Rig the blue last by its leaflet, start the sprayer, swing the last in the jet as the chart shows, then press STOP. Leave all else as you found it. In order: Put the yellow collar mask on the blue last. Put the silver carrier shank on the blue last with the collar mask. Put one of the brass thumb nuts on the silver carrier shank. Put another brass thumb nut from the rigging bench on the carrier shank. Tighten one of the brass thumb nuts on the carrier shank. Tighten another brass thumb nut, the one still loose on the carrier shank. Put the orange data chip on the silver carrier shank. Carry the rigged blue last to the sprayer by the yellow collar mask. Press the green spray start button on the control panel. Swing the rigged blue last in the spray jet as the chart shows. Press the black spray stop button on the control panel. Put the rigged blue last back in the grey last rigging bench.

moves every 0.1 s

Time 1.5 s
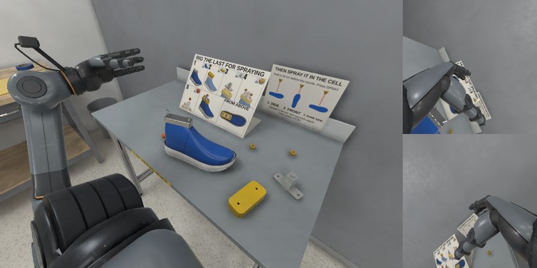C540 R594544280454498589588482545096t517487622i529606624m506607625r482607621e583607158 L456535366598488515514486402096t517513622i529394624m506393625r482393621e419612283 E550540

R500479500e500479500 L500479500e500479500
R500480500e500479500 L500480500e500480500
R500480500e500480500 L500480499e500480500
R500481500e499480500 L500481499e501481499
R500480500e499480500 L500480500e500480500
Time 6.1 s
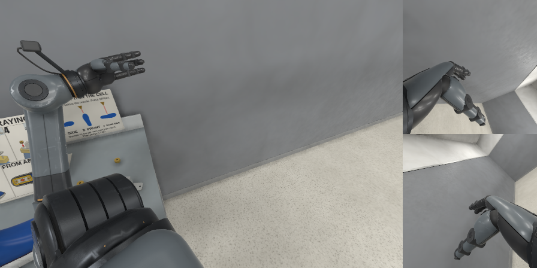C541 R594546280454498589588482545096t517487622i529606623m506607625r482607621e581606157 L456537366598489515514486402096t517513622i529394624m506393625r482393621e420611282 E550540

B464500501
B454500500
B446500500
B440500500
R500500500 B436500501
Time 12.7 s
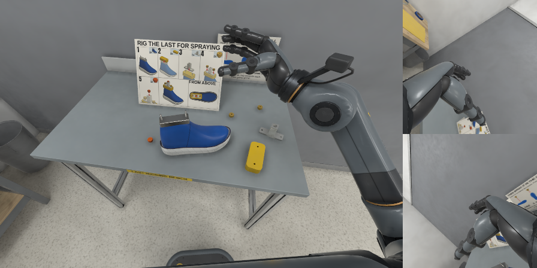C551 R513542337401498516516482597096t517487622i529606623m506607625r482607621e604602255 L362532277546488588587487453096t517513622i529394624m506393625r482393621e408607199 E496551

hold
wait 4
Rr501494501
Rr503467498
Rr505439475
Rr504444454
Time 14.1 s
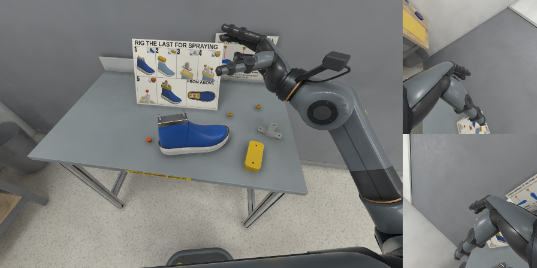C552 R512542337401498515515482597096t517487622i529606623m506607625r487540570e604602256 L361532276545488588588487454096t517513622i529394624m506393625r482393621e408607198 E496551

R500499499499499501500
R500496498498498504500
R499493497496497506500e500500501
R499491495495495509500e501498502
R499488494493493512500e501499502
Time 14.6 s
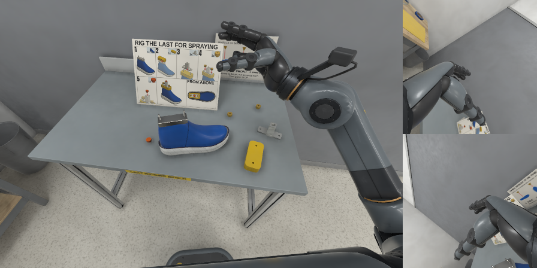C552 R512539336401490511512488599096t517487622i529606623m506607625r487540567e604602256 L361532276545488588588487454096t517513622i529394624m506393625r482393621e408607198 E496551

R500486495491492515500e500499502
R502483495489491517500e500499502
R504481495487489519500e499500503
R506480497484488522500e499500503
R509479500482488524500e500499503
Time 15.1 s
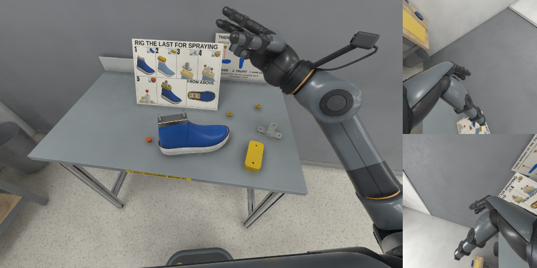C552 R513528333409458499494512599096t517487622i529606623m506607625r487540567e604601258 L361532276545488588588486454096t517513622i529394623m506393625r482393621e408607198 E496551

R512479503480487526500e500499504
R515479507478486528500e499500504
R518482512475485529500e499500504
R521486518473485530500e499499504
R522491524471485531500e499499504
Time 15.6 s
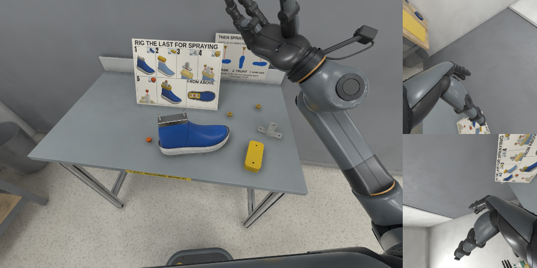C552 R523516338442419507455538581096t517487622i529606623m506607625r487540567e604600260 L361532276545488588588486454096t517513622i529394624m506393625r482393621e408607198 E496551

R522497530469485532500e499499505
R521505535466485532500
R519514538464485532500
R516522540462485532500
R512531541461486532500
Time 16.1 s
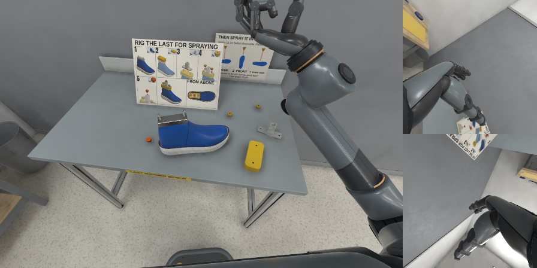C552 R536521358488416553413535535096t517487622i529606623m506607625r487540567e604599263 L361532276545488588588486454096t517513622i529394624m506393625r482393621e408607198 E496551

R508540541459487531500e500497505
R503549539458487530500e500497505
R498557535457488528500e501496505
R497563530455491526500e502495505
R497569525454494523500e503493505
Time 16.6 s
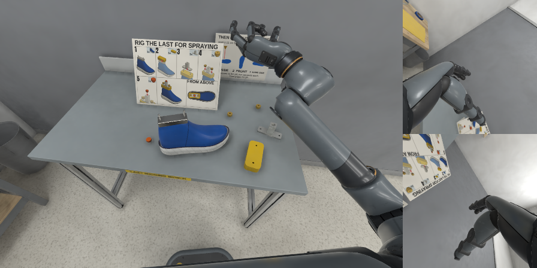C552 R538550380503477597400493502096t517487622i529606623m506607625r487540567e604598265 L361532276545488588588486454096t517513622i529394624m506393625r482393621e408607198 E496551

R499575518454497520500e505492504
R502577510454499516500e506491503
R506578501454500512500e507491503
R510576492454501509500e508489502
R513571483456502506500e508489502
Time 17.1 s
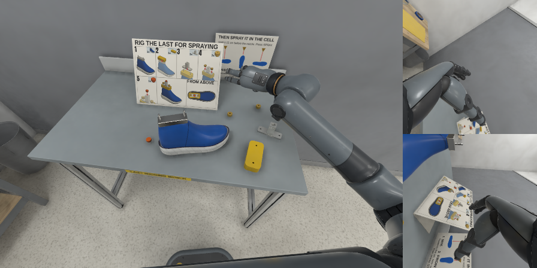C552 R540595384498558581406471518096t517487622i529606623m506607625r487540567e606594267 L361532276545488588588486454096t517513622i529394624m506393625r482393621e408607198 E496551

R515563475458502504500e508488502
R516554469459501503500e508488502
R516543465462500503500
R515533463465500502500
R513525463468499502500
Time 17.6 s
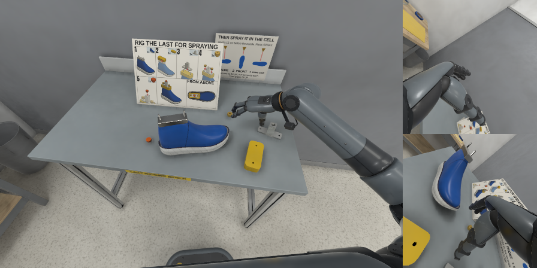C552 R548624364493597523408485537096t517487622i529606623m506607625r487540567e610588267 L361532276545488588588487454096t517513622i529394624m506393625r482393621e408607198 E496551

R512517464472498502500
R510510467475498502500e505491501
R509505471478498502500e505490501
R508501475482498502500e504492501
R506499479485498502500e503495500
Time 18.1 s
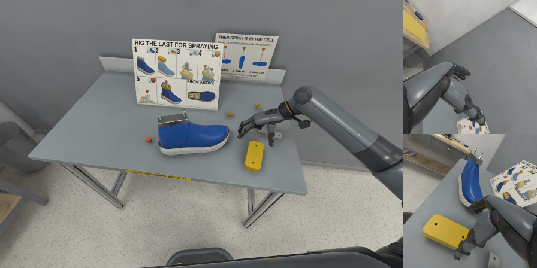C552 R553629346489597479407497538096t517487622i529606623m506607625r487540567e613584267 L361532276545488588588487454096t517513622i529394624m506393625r482393621e408607198 E496551

R505499484488498502500e501497501
R504498489491498502500e501497501
R502498493495499501500
R501499496
R500500499499500500500
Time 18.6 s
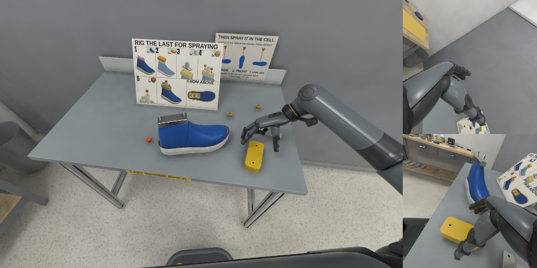C552 R554628339487593466407500536096t517487622i529606623m506607625r487540567e614582267 L361532276545488588588487454096t517513622i529394624m506393625r482393621e408607198 E496551

R500500500
hold
hold
R495512493t500505502i499495501m500494500
R491523486t500510502i499490501m500489500
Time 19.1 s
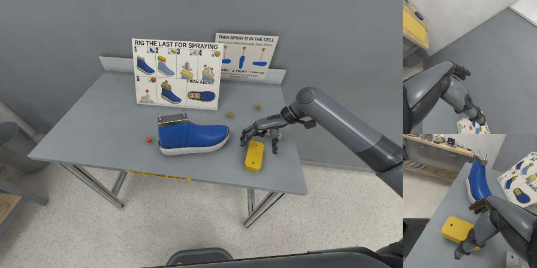C552 R553632337487593465407500536096t517489623i529603624m506604625r487540567e614583266 L361532276545488588588486454096t517513622i529394624m506393625r482393621e408607198 E496551

R491526486t500510503i500495502m500495501r500500499
R494523491t500504500i500498500m500499500r500499500
R497521496t500502500i500497500m500497500r500499500
R499518498t500514502i499492501m500492500r500500499
R500511500t501530502i499486501m500484500r500500497
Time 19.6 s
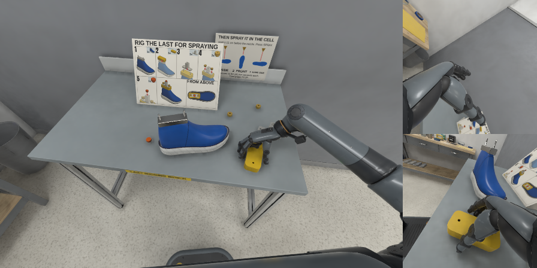C552 R551643334487593465407500536075t517503626i528594626m506595625r487540566e612587263 L361532276545488588588486454096t517513622i529394624m506393625r482393621e408607198 E496551

Rt502541498i499482501m500481498
Rt500486497i501505498m500500499r500500501
Rt499479497m500510500
Rt499476496i501510497m500512500
Rt499490498i500504499m500507500r500501502
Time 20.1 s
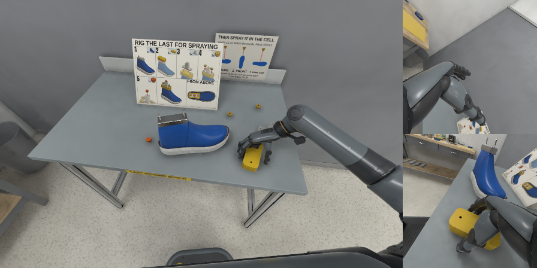C552 R551643334487593465407500536084t517496624i528596624m506596625r487540566e612588263 L361532276545488588588487454096t517513622i529394624m506393625r482393621e408607198 E496551

Rt500499499i500497500m500496500
Rt500506500i499493500m500495500r500500501
Rm500495500 L500500500
Rt500506500i499494500m500495500
Rt500506500i499493500m500495500
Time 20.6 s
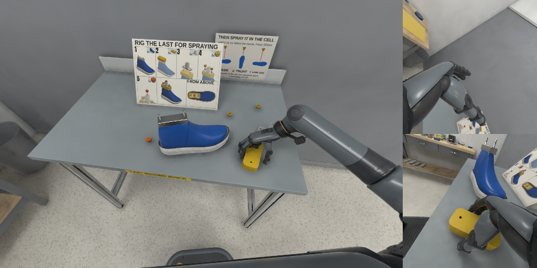C552 R551643334487593465407500536071t517501623i527589624m506590625r487540567e612588263 L361532276545488588588487454096t517513622i529394624m506393625r482393621e408607198 E496551

Rt500506500i499493500m500495500
Rt500506500i500499500m500495500
Rt500506500m500495500
Rt500505500m500495500
Rt500505500m500499500
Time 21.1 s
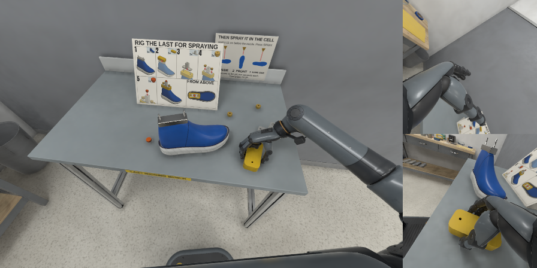C552 R551643334487593465407500536059t517510623i527587624m506584625r487540567e612588263 L361532276545488588588486454096t517513622i529394624m506393625r482393621e408607198 E496551

Rt500505500
Rt500505500m500501500
Rt500504500i500496500m500497499r500500499
Rt500511499i499493500m500493499r500500497
Rt501517498i499489500m500489498
Rt501519498m500489498r500500497
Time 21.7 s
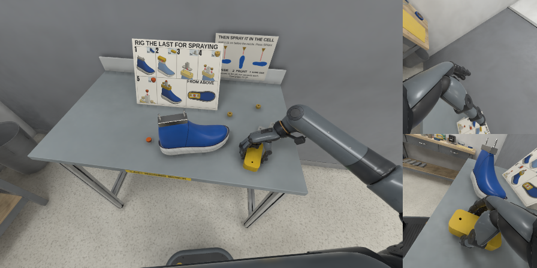C552 R551643334487593465407500535053t517513623i527583625m506583624r487540565e612588263 L361532276545488588588486454096t517513622i529394624m506393625r482393621e408607198 E496551

Rt501520497i499490500m500488498r500500497
Rr500500497
Rr500500497
Rr500500497
hold
Rr500501497
hold
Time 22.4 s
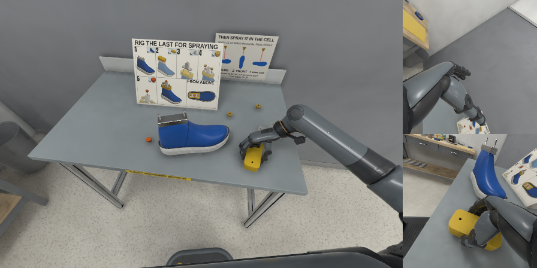C552 R551643334487593465407500536053t517513623i527583625m506583624r487540559e612588263 L361532276545488588588486454096t517513622i529394624m506393625r482393621e408607198 E496551

R500497500
R500480500r500501499
R499460501500501500500
R492454505500506500500
R484459508500511500500t502520497r500501499
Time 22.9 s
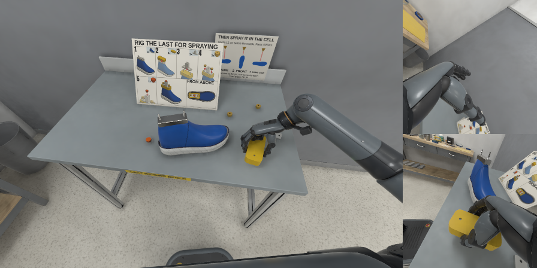C552 R549630335485593466408500539053t516513623i527583625m506583624r487542557e614583263 L361532276545488588588487454096t517513622i529394624m506393625r482393621e408607198 E496551

R479467512500515500500
R476473514500517500500
R476476514500518500500
R477477513501517500500
R477477513501517500500
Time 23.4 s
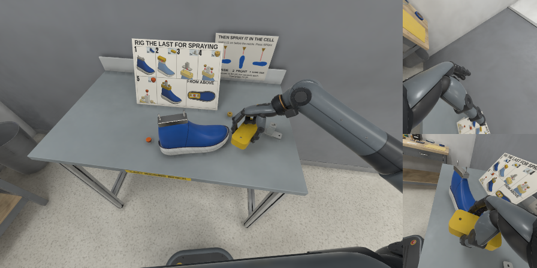C552 R537615342476593471424500565053t516513623i527583625m506583624r486543556e615581266 L361532276545488588588486454096t517513622i529394624m506393625r482393621e408607198 E496551

R477476513500518500500 L500500500
R477476513500518500500
R476477513501518500500
R476476513501517501500
R476476513501517501500
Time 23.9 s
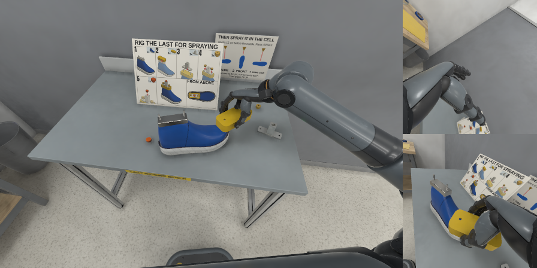C552 R524602350468593481449500586053t516513623i527583625m506583624r486543556e611580274 L361532276545488588588486454096t517513622i529394624m506393625r482393621e408607198 E496551

R477477513500518500500
R476476513500518500500
R473477512501517500500
R469480509501515500500
R466487502500509500500
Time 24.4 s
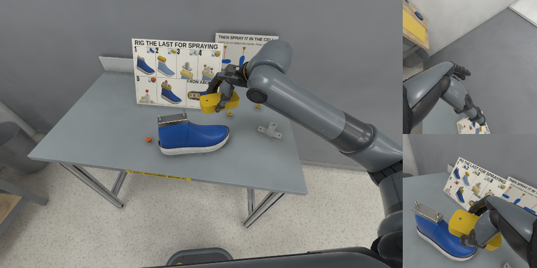C552 R509590357464593492478500597053t516513623i527583625m506583624r486543556e601580287 L361532276545488588588487454096t517513622i529394624m506393625r482393621e408607198 E496551

R468495497500503500500
R480499496
hold
hold
R501500500
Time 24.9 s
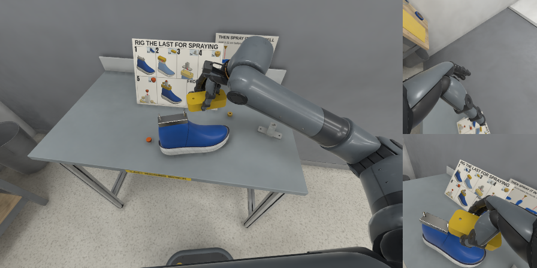C552 R500589356464593493480500598053t516513623i527583625m506583624r486543556e595580292 L361532276545488588588486454096t517513622i529394624m506393625r482393621e408607198 E496551

R500500500
hold
hold
hold
R479500496
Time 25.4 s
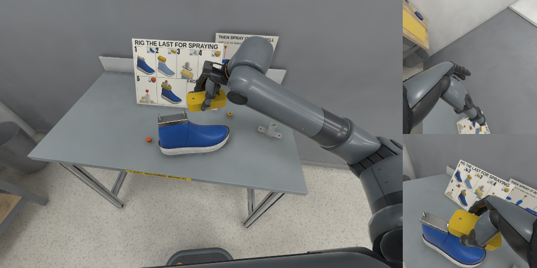C552 R500589356464593493480500598053t516513623i527583625m506583624r486543556e595580292 L361532276545488588588486454096t517513622i529394624m506393625r482393621e408607198 E496551

R456500492
R444500490
R445501490e462498521 L497501499
R455505491
R469510493
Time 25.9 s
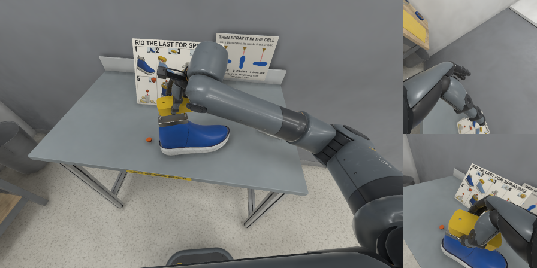C552 R475590352464593492480500598053t516513623i527583625m506583624r486543556e578581303 L361532276545488588588486454096t517513622i529394623m506393625r482393621e409607198 E496551

R485517496 L503499501
R496521499 L502499501
R501515500
hold
hold
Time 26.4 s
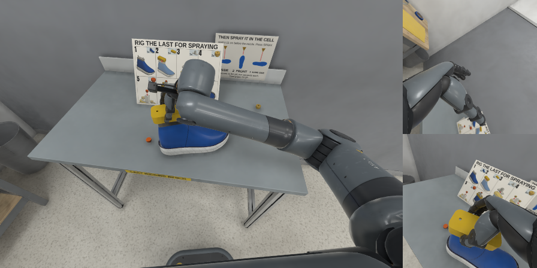C552 R471597351464593492480500598053t516513623i527583625m506583624r486543556e575584302 L361532276545488588588486454096t517513622i529394623m506393625r482393621e408607198 E496551

R500499500
R500500500
R500502500
R500504500500501500500
R500504500 L500500499
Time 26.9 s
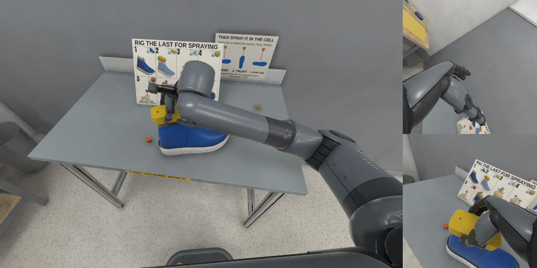C552 R471598351463593493481500598053t516513623i527583625m506583624r486543556e575585302 L361532276545488588588486454096t517513622i529394623m506393625r482393621e408607198 E496551

R500504500
R500505500
R500505500
R500505500
R500507500
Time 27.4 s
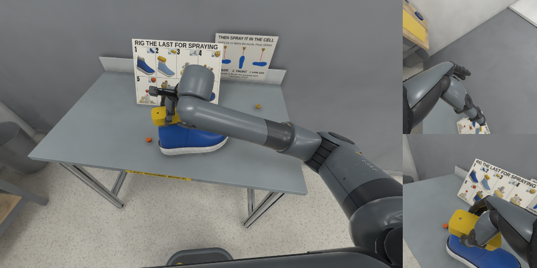C552 R471600351463593493481500598053t517513623i527583625m506582624r486543556e575586301 L361532276545488588588487454096t517513622i529394623m506393625r482393621e408607199 E496551

R500500500500500500500
hold
hold
hold
hold
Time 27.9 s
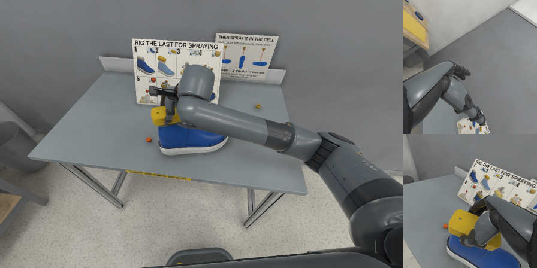C552 R471600351463593493481500598053t517513623i527583625m506582624r486543556e575586301 L361532276545488588588486454096t517513622i529394623m506393625r482393621e408607198 E496551

hold
hold
R501501501500500499500
R501501502
R500501502500497500500
R498501501500495500500
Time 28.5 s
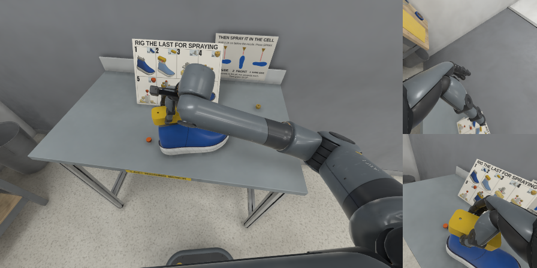C552 R471600352464593492478500598053t517513623i527583625m506582624r486543556e575585302 L361532276545488588588487454096t517513622i529394623m506393625r482393621e408607199 E496551

R498501499500499500500
R499501498500504500500
R500501497500506500500
R501500497500506500500
R501501498500502500500
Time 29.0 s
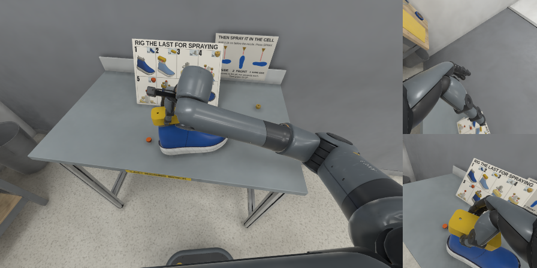C552 R471600351463593495485500599053t517513623i527583625m506582624r486543556e574586301 L361532276545488588588486454096t517513622i529394623m506393625r482393621e408607198 E496551

R502501500500496500500
R502501501500493500500
R502501503500494500500
R500500503500499500500
R499499503500504500500i500491499m500490499
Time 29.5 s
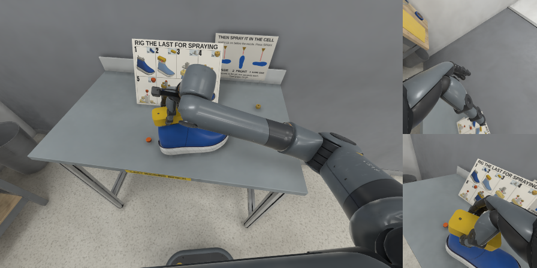C552 R471600351464593492479500598053t517513624i527583625m506582625r486543556e575586301 L361532276545488588588487454096t517513622i529394623m506393625r482393621e408607198 E496551

R498500501500506500500
R497501499500506500500
R498501498500502500500
R499501498500496500500
R500501498500493500500
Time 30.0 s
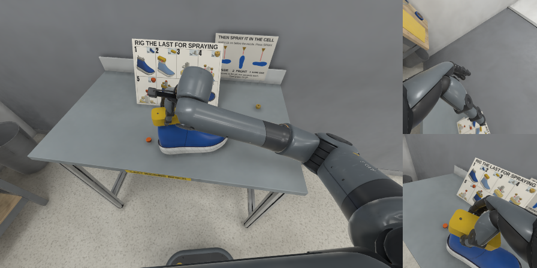C552 R470601351463593493481500598053t516514623i527583625m506583625r486543556e574586301 L361532276545488588588487454096t517513622i529394623m506393625r482393621e408607198 E496551

R501501497500494500500
R502501498500498500500
R502501500500503500500
R502501501500506500500
R502501502500507500500
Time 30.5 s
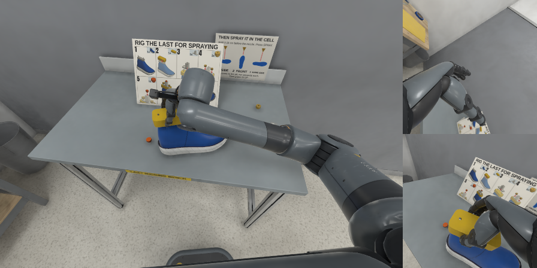C552 R471601351463593494483500599053t517514623i527583625m506583625r486543556e575587300 L361532276545488588588486454096t517513622i529394623m506393625r482393621e408607198 E496551

R501501503500502500500
R500502502500497500500
R500501501500496500500
R499501499
hold
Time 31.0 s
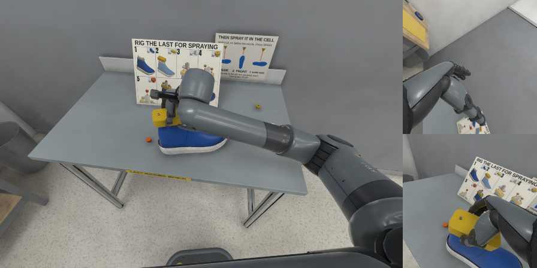C552 R471602351463593493481500598053t517514623i527583625m506583625r486543556e575587300 L361532276545488588588487454096t517513622i529394623m506393625r482393621e408607198 E496551

hold
R500500499
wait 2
R500501499
R500504499
R500505500
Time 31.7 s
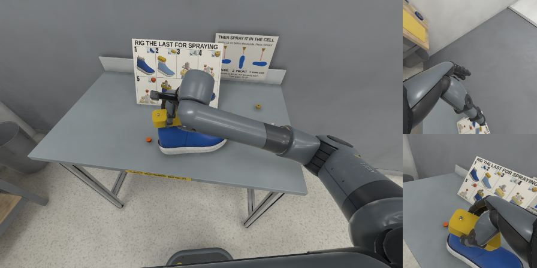C552 R471603351463593493481500598053t517514623i527583625m506583625r486543556e575588300 L361532276545488588588486454096t517513622i529394623m506393625r482393621e408607198 E496551

R500506500
R500505500
R501505500
R501505500
R500506500
